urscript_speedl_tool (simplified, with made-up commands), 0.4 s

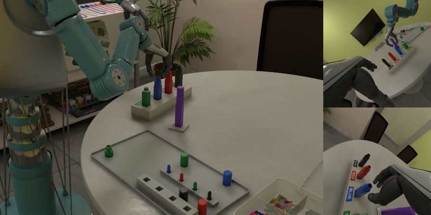R -4 589 1461, 0 100 1, 93 -1 36, 29, tips 15 24 124, 22 68 125, 4 68 126. L -105 513 1802, 19 97 -18, -72 26 64, 96, tips 15 12 123, 21 -106 124, 4 -106 125. Base. Camera 747, 1 45 89, 100 -2 0

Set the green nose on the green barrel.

right: speedl(in_tool([-0.226, -0.106, -0.062, 0.01, 0.01, -0.31]), a=5)
right: rq_move(157)
right: set_thumb([0.001, -0.003, 0.000])
right: set_index([-0.002, 0.004, 0.000])
right: set_middle([0.000, 0.005, 0.000])
left: speedl(in_tool([0.000, 0.000, 0.000, 0.00, 0.00, 0.00]), a=5)
left: rq_move(0)
left: set_thumb([0.000, 0.000, 0.000])
left: set_index([0.000, 0.000, 0.000])
left: set_middle([0.000, 0.000, 0.000])
set_base([0.000, 0.000, 0.000])
